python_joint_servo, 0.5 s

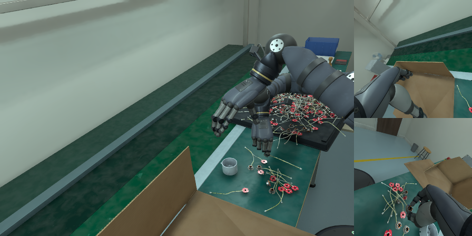R joints 46 70 -41 121 98 -72 -25, 416 -234 111, -5 -2 -100, 35 94 -3, 5, tips 15 33 124, 15 62 125, 6 44 67, -10 42 59, -21 40 54. L joints 109 0 -71 61 65 -97 56, 618 -53 377, 0 0 -100, -100 0 0, 96, tips 15 12 123, 21 -106 124, 4 -106 125, -13 -107 122, -28 -104 102. Torso joints 572. Camera 870 547 765, -13 -87 -48, -97 20 -9
right.servo_j([0.797, 1.217, -0.717, 2.112, 1.711, -1.252, -0.443])
right.gripper.move(0.005)
right.move_thumb(0.015, 0.033, 0.124)
right.move_index(0.015, 0.062, 0.125)
right.move_middle(0.006, 0.044, 0.067)
right.move_ring(-0.010, 0.042, 0.059)
right.move_little(-0.021, 0.040, 0.054)
left.servo_j([1.902, 0.003, -1.235, 1.058, 1.131, -1.692, 0.975])
left.gripper.move(0.096)
left.move_thumb(0.015, 0.012, 0.123)
left.move_index(0.021, -0.106, 0.124)
left.move_middle(0.004, -0.106, 0.125)
left.move_ring(-0.013, -0.107, 0.122)
left.move_little(-0.028, -0.104, 0.102)
torso.move(0.572)

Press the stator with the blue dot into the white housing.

right.servo_j([0.896, 1.117, -0.736, 1.914, 1.516, -1.289, -0.170])
right.gripper.move(0.000)
right.move_thumb(0.016, 0.038, 0.122)
right.move_index(0.016, 0.057, 0.124)
right.move_middle(0.006, 0.044, 0.065)
right.move_ring(-0.010, 0.042, 0.057)
right.move_little(-0.021, 0.041, 0.054)
